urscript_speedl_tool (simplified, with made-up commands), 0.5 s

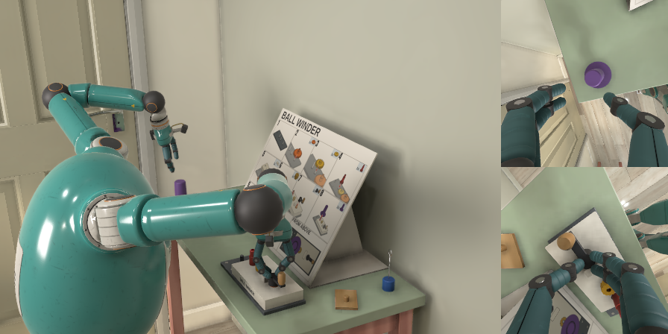R 39 745 1327, 1 100 -1, -99 1 11, 8, tips 0 -9 145, 12 16 147, -12 17 147. L -285 651 1923, 15 95 27, 5 27 -96, 55, tips 0 37 145, 12 -35 147, -12 -36 147. Base. Camera 1722, -1 33 94, 100 3 0

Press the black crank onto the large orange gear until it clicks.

right: speedl(in_tool([0.000, 0.000, -0.041, 0.00, 0.00, 0.00]), a=5)
right: rq_move(255)
right: set_thumb([0.000, -0.045, 0.028])
right: set_index([0.000, 0.033, 0.016])
right: set_middle([0.000, 0.030, 0.017])
left: speedl(in_tool([0.000, 0.000, 0.000, 0.00, 0.00, 0.00]), a=5)
left: rq_move(143)
left: set_thumb([0.000, 0.000, 0.000])
left: set_index([0.000, 0.000, 0.000])
left: set_middle([0.000, 0.000, 0.000])
set_base([0.000, 0.000, 0.000])
